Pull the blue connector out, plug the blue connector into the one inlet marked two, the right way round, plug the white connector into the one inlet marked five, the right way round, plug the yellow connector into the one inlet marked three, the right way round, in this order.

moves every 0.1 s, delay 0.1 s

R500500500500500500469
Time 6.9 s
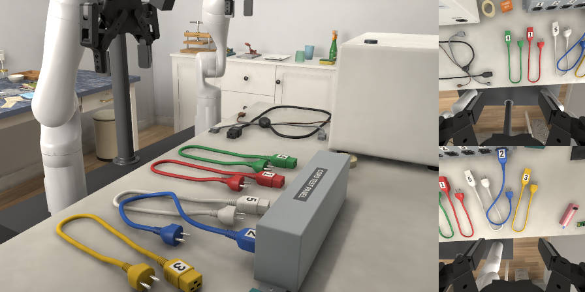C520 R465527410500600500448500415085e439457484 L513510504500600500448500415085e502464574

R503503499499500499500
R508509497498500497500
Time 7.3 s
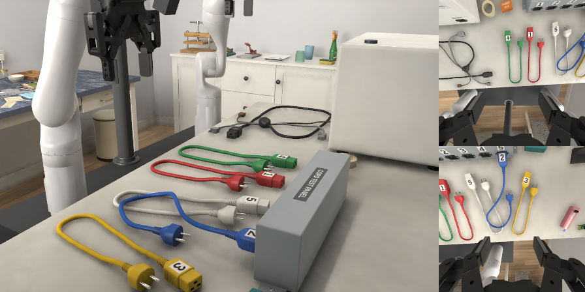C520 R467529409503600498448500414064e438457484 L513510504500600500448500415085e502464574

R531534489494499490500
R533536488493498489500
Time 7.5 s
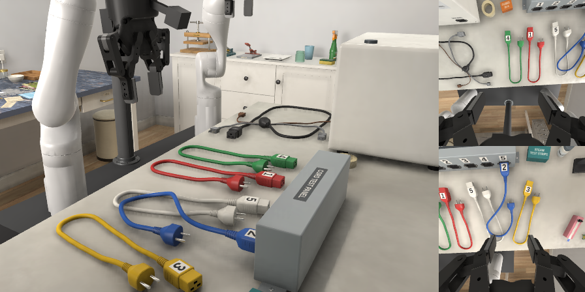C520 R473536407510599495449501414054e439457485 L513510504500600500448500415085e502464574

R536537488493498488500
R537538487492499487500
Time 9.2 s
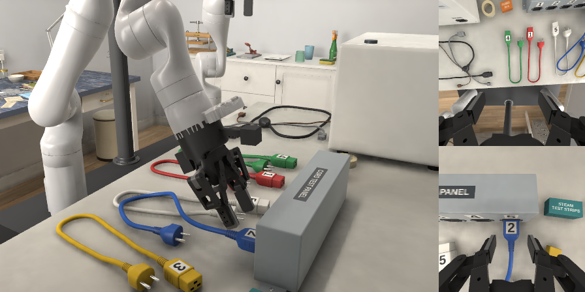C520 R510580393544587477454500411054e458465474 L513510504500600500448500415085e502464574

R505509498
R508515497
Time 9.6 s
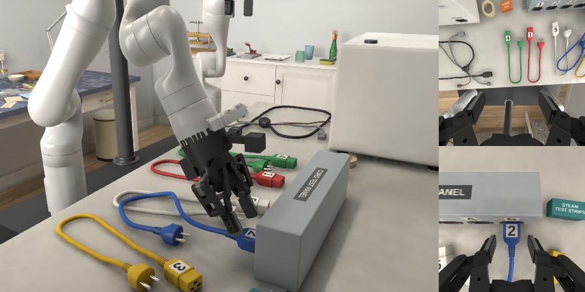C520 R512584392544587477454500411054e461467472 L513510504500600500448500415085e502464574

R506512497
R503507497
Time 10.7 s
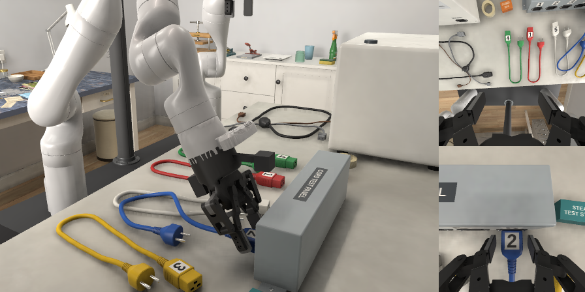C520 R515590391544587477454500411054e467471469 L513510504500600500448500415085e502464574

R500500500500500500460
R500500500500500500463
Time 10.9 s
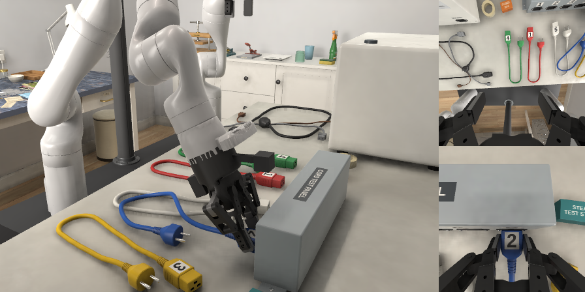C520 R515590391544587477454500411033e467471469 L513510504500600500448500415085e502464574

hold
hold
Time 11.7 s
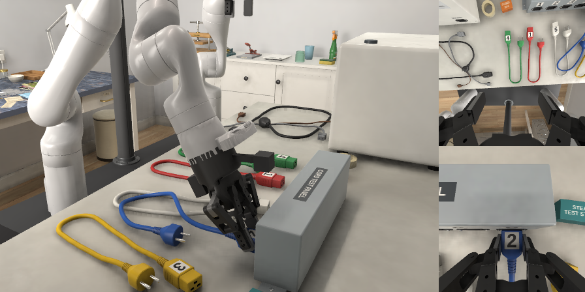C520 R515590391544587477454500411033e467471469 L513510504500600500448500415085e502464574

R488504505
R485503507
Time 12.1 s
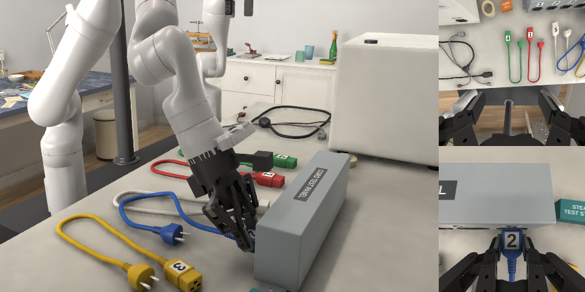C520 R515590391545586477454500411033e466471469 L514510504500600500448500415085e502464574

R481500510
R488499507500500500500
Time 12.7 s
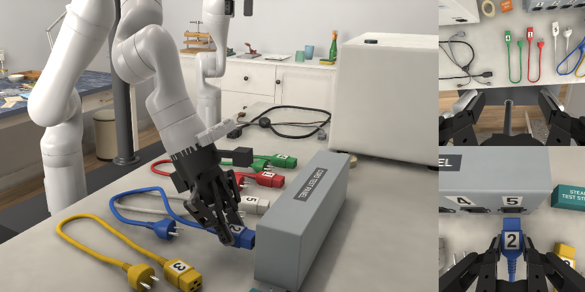C520 R508590395544587477454500411033e460467470 L513510504500600500448500415085e502464574

R499493503
R500485508
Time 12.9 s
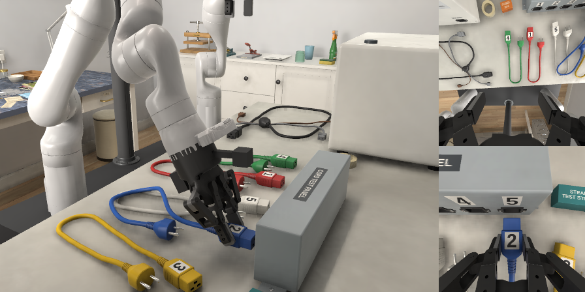C520 R507590395544587477454500411033e461467470 L513510504500600500448500415085e502464574

R505477519
R511477530
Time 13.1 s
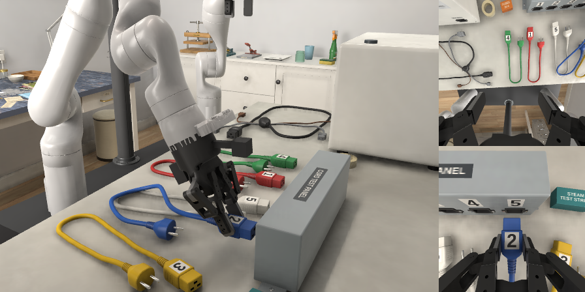C520 R508585397545586477454500411033e458465473 L513510504500600500448500415085e502464574

R517483540
R521494546e492498537
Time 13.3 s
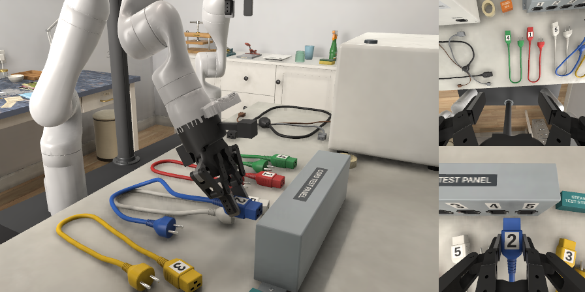C520 R511580405545586477454500411033e453462479 L513510504500600500448500415085e502464573

R524499550
R525500549500500501500
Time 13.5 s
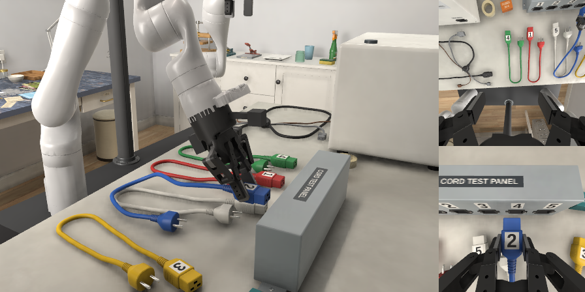C520 R515579416544587477454500411033e451462487 L513510504500600500448500415085e502464573

R524503546
R523508542
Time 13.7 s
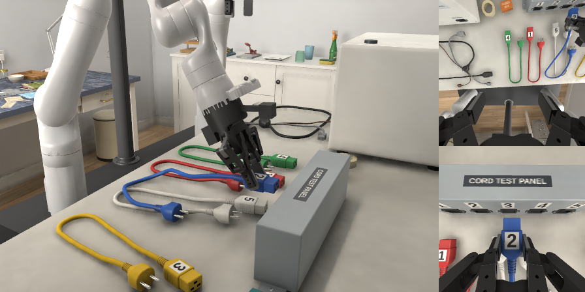C520 R521579426544587477454500411033e450462495 L513510504500600500448500415085e502464573

R520517531
R517523519
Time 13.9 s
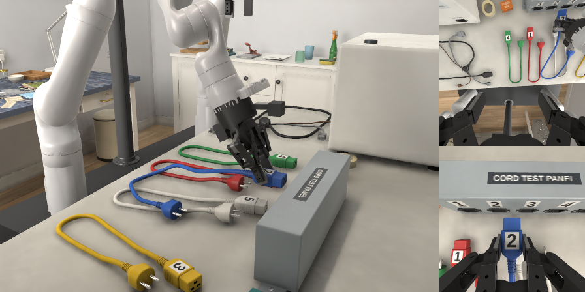C520 R526582435544587477454499411033e451464502 L513510504500600500448500415085e502464573

R513521508
R510514501
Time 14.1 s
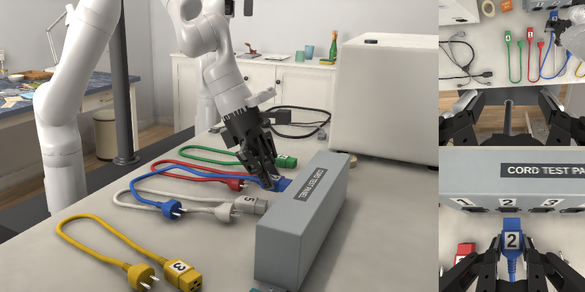C520 R529587438543587477454499411033e456467504 L513510504500600500448500415085e502464574

R507507498
R504502498
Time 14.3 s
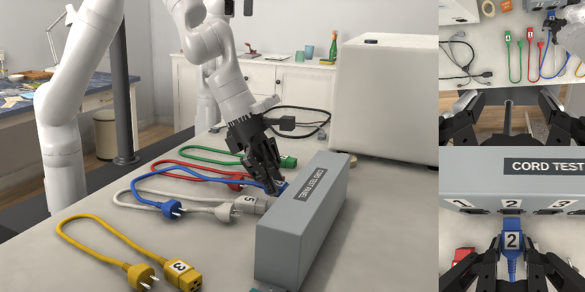C520 R531590438544587477454500411033e459468503 L513510504500600500448500415085e502464574

R502499499
hold
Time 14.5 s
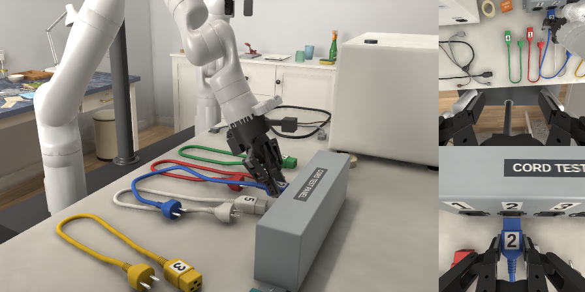C520 R532590438544587477454500411033e460469503 L513510504500600500448500415085e502464574

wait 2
R501500499
R503500498
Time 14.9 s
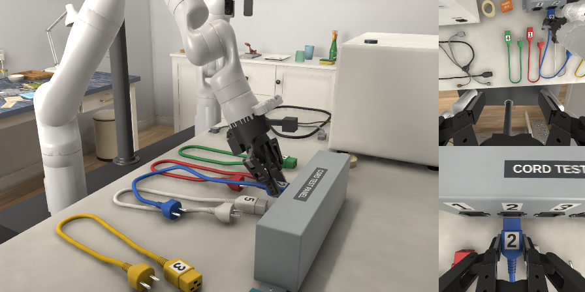C520 R532590438544587477454500411033e460469503 L513510504500600500448500415085e502464574

R504500498
R505500497
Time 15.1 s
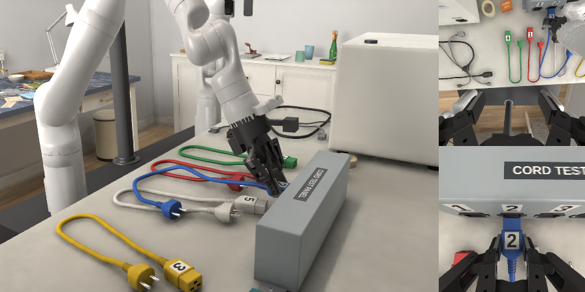C520 R533590437544587477454500411033e460469503 L513510504500600500448500415085e502464574

R507500496
R508500496
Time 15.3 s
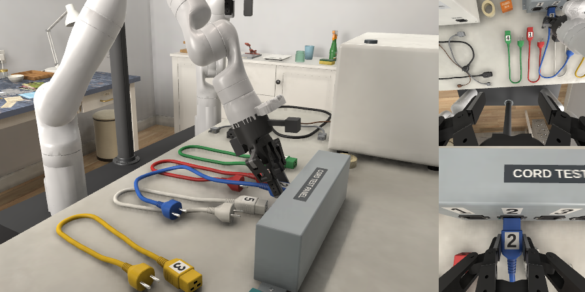C520 R534590437544587477454500411033e461470503 L513510504500600500448500415085e502464574

R509499493500499499500
R510498491500497498500
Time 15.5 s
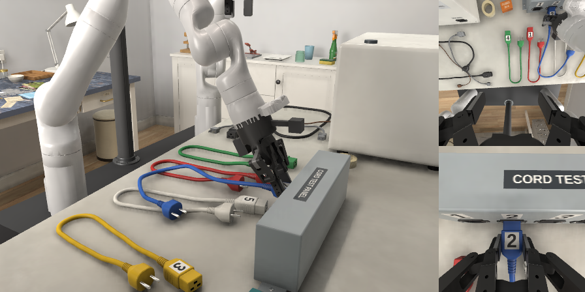C520 R535590436543587477454500411033e463471503 L513510504500600500448500415085e502464574

R511497489499498498500
R509496490
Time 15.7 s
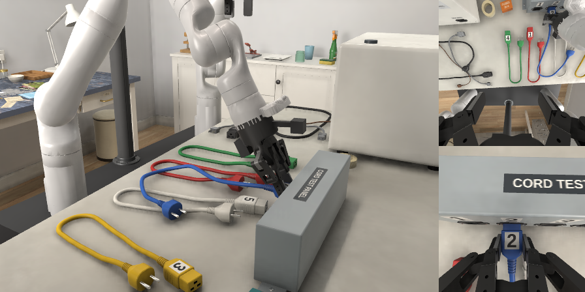C520 R536590435545587479457500410033e463470500 L513510504500600500448500415085e502464574

R509496490498502498500
hold
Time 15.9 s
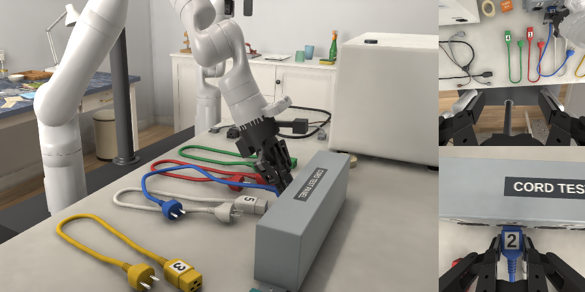C520 R537590435545587479458500409033e464471500 L513510504500600500448500415085e502464574

R510495491498506497500
R512495493498510497500
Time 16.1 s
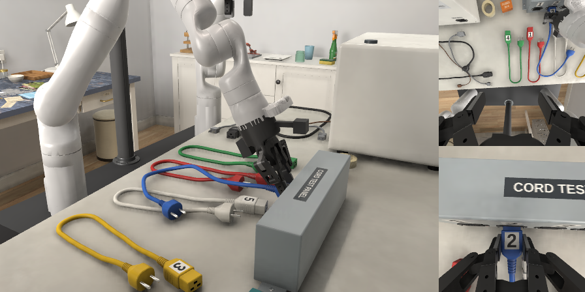C520 R537590435544587479457500410033e464471500 L513510504500600500448500415085e502464574

R512495492
R512495490
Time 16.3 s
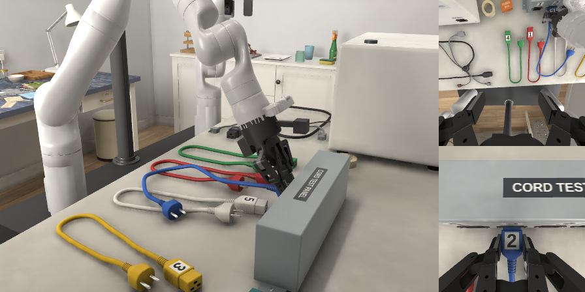C520 R537590435543587476451500413033e465473504 L513510504500600500448500415085e502464574

R513495488498500497500
R514495486498498497500
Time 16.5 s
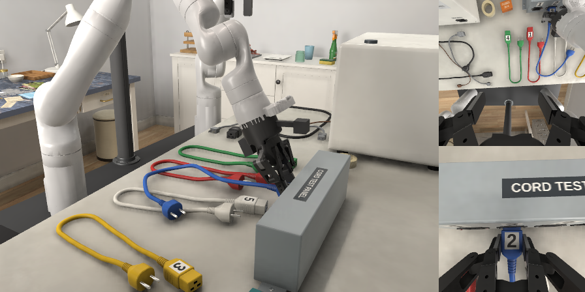C520 R537590435543587476451500413033e465473505 L513510504500600500448500415085e502464574

R513495487
R512495488
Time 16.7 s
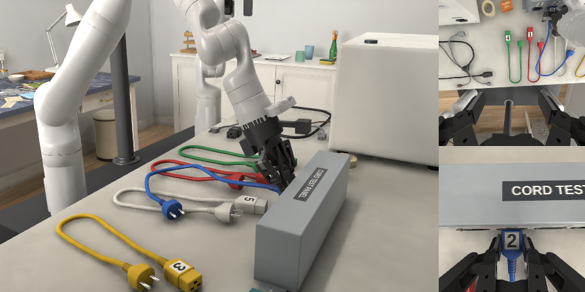C520 R538590435543587477453500412033e465472503 L513510504500600500448500415085e502464574

R510495490498501497500
R508496492
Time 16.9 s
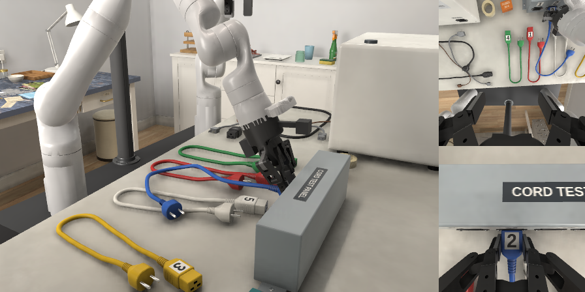C520 R538590435543587477453500411033e465472502 L513510504500600500448500415085e502464574

R504498496499501498500
R500499499500500499500
R499500500
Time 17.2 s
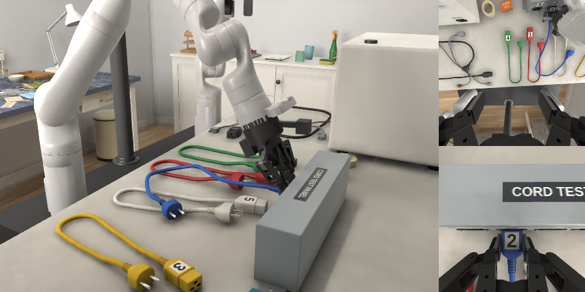C520 R538590435544587477453500411033e465472502 L513510504500600500448500415085e502464574

R498500501
R498500501500500500500
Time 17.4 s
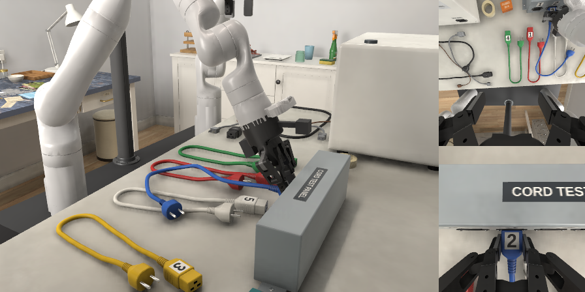C520 R538590435544587477454500411033e465472502 L513510504500600500448500415085e502464574

hold
hold
R500500500
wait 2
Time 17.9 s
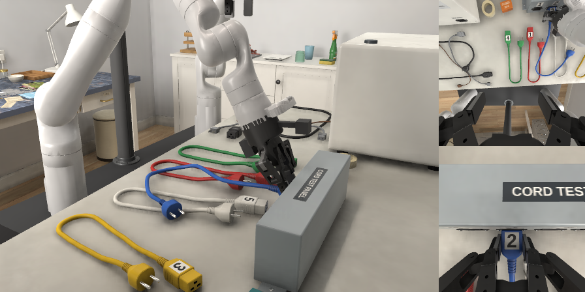C520 R538590435544587477454500411033e465472502 L513510504500600500448500415085e502464574

hold
R500500500500500500517
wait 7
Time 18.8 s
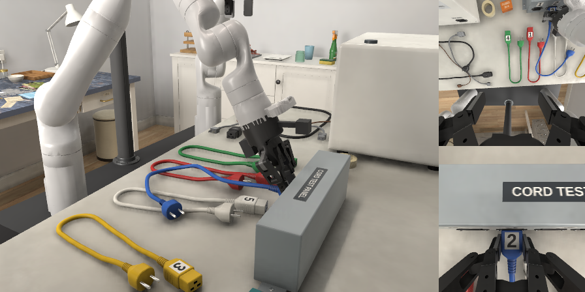C520 R538590435544587477454500411034e465472502 L513510504500600500448500415085e502464574

hold
hold
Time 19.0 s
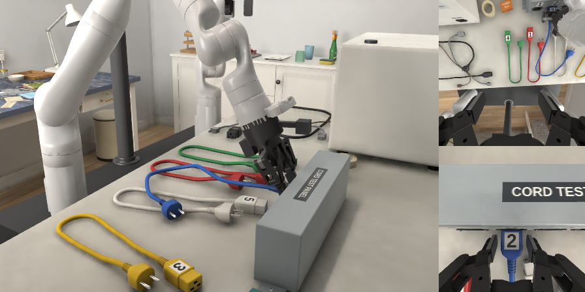C520 R538590435544587477454500411050e465472502 L513510504500600500448500415085e502464574

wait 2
R498494501
R495488502500500500494
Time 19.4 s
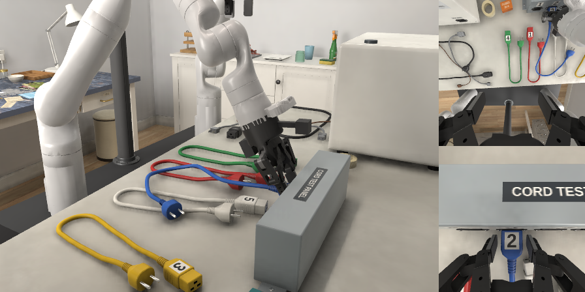C520 R538590435544587477454500411050e465472502 L513510504500600500448500415085e502464574

R490479503500499500500
R484475504500498500500
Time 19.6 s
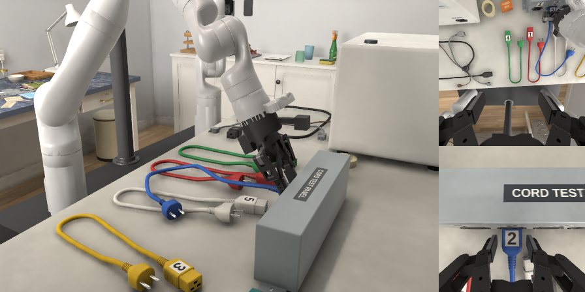C520 R537587435544587477454500411050e463471503 L513510504500600500448500415085e502464574

R471482502500496500500
R459496501500494500500
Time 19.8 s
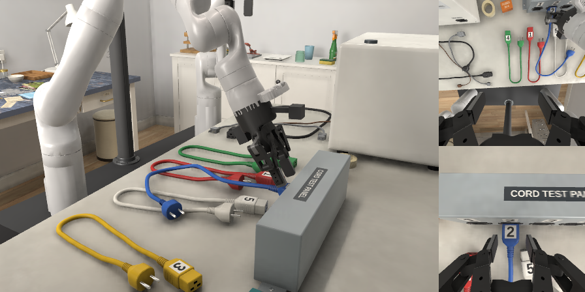C520 R534581436545587478455500411045e457467504 L513510504500600500448500415085e502464574

R457502500499493500500
R463503501499493500500
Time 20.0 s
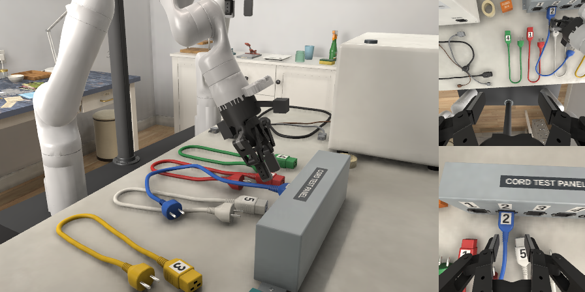C520 R525580436546587480459501409044e448462499 L513510504500600500448500415085e502464574

R471504501500495500500
R477504499500496500500
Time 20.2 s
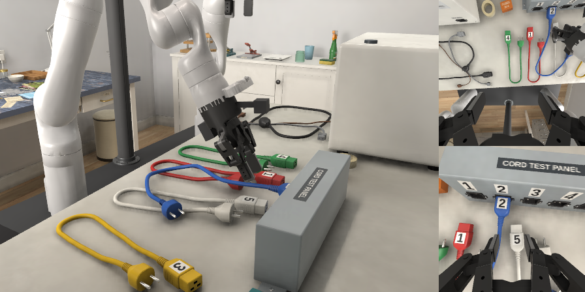C520 R516581437547586482465500406044e440458494 L514510504500600500448500415085e502464574

R487505500
R495506499
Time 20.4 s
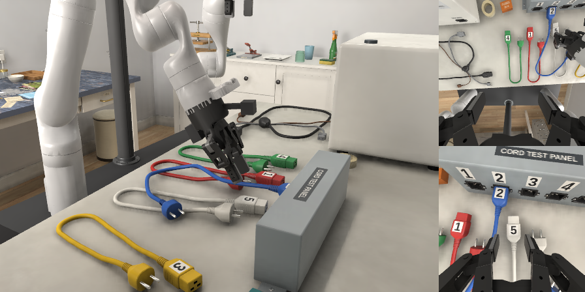C520 R511581436548586483468500405044e435456490 L513510504500600500448500415085e502464574

R499505499
R500503499
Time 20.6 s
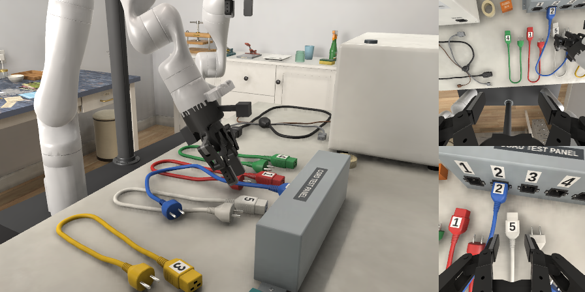C520 R510583436548586484468500405044e435456489 L513510504500600500448500415085e502464574

R501501500
hold
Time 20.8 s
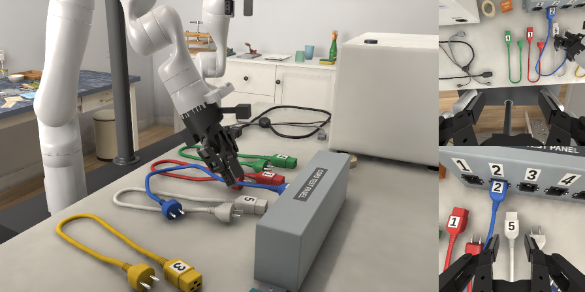C520 R510583436548586484468500405044e436456489 L513510504500600500448500415085e502464574

R500500499
hold
R500501500
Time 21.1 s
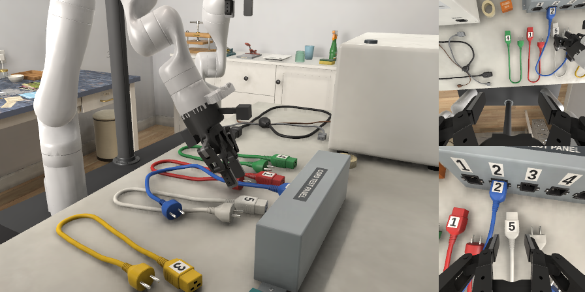C520 R510583436548586484468500405044e436457489 L513510504500600500448500415085e502464574

R502506500
R504512498500501500500
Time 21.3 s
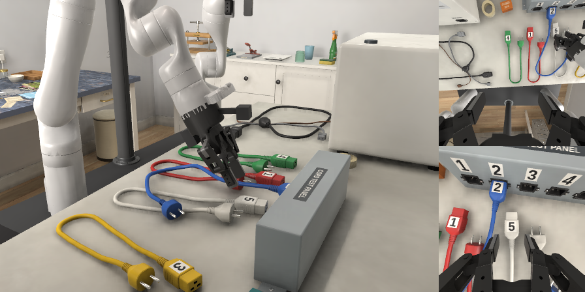C520 R510584436548586484468500405044e437457489 L513510504500600500448500415085e502464574

R508518497500502500500
R511522497e525508488
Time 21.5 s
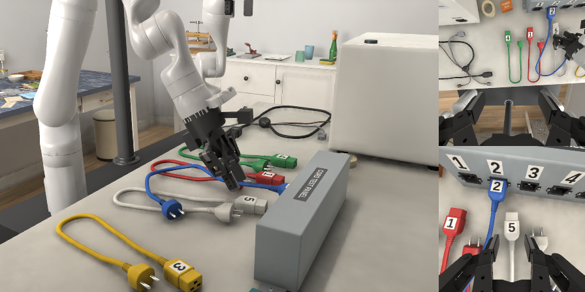C520 R511585436547586484468500405044e440458488 L513510504500600500448500415085e502464574

R511521496e526510489
R508516496
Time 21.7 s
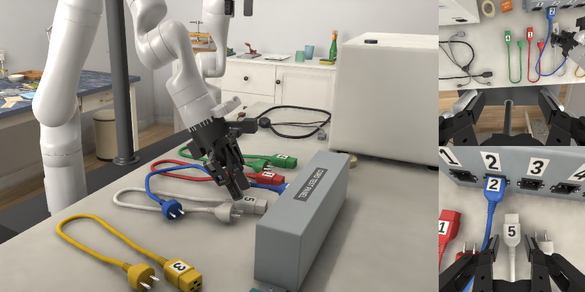C520 R514591435547587483466500406044e446460486 L514510504500600500448500415085e502464574

R506510499
R503506498
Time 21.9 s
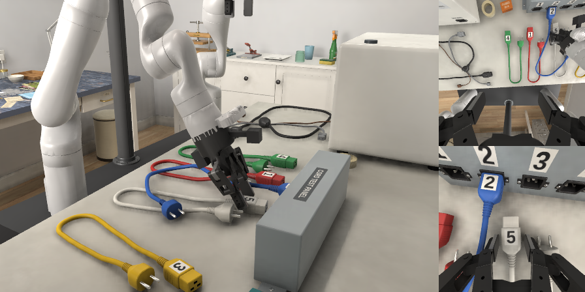C520 R515595434547587483466500406044e451462485 L513510504500600500448500415085e502464574

hold
hold
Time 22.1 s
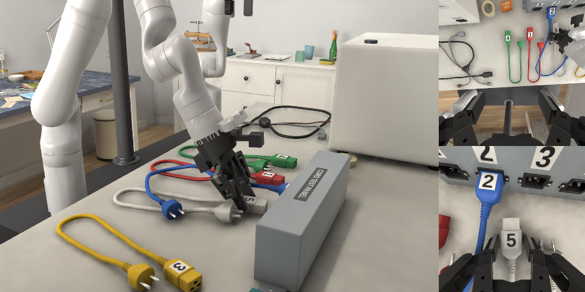C520 R516597434547587483466500406044e453463485 L513510504500600500448500415085e502464574

hold
R500500500500500500460
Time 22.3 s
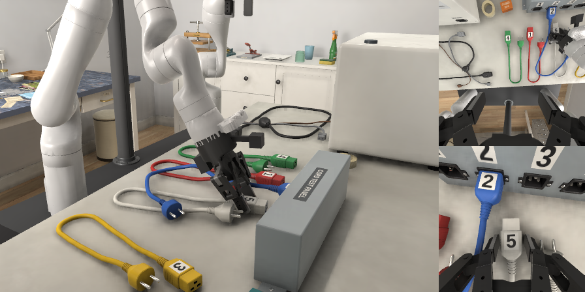C520 R516597434547586483466500406044e453463485 L513510504500600500448500415085e502464574

R500500500500500500460
R500500500500500500460
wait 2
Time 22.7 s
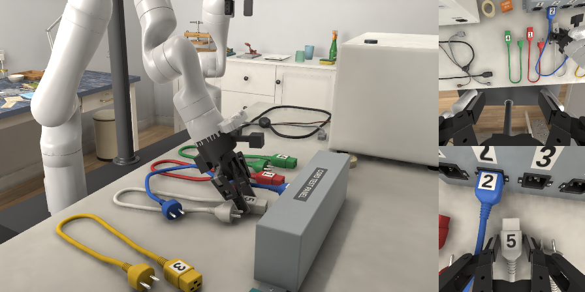C520 R516597434547586483466500406044e453463485 L513510504500600500448500415085e502464574

R500500500500500500460
R500500500
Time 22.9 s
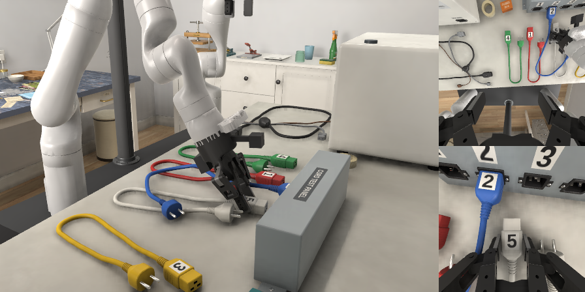C520 R516597434547586483466500406033e453463485 L513510504500600500448500415085e502464574

hold
hold
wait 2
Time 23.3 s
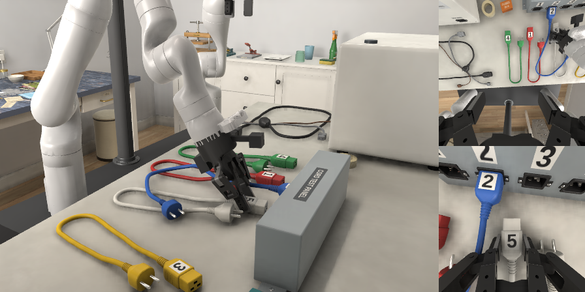C520 R516597434547586483466500406033e453463485 L513510504500600500448500415085e502464574

hold
R500493499
R499485497
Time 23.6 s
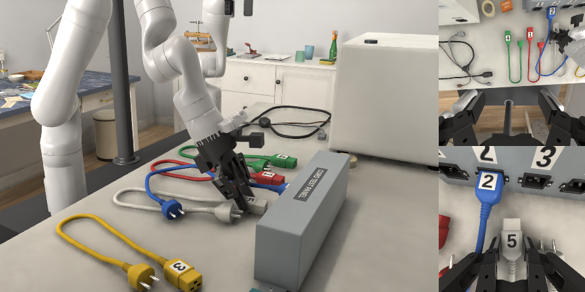C520 R516596434547587483466500406033e453463485 L513510504500600500448500415085e502464574

R499478494e485494509
R497477493e490497516
